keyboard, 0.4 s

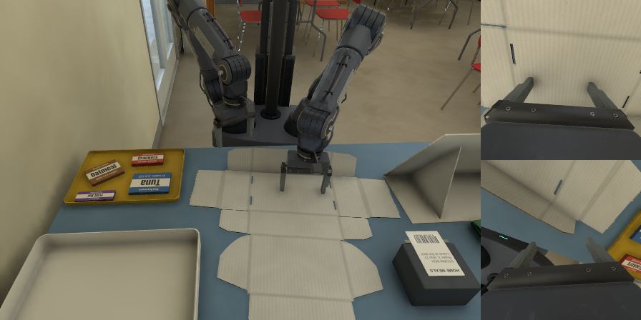R -11 570 806, 0 100 0, -85 0 -53, 100. L 193 650 667, 0 100 -2, -100 0 8, 109. Base. Camera 665, 1 63 77, 100 -1 0

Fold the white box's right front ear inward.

R> a49 f54 w16 e29
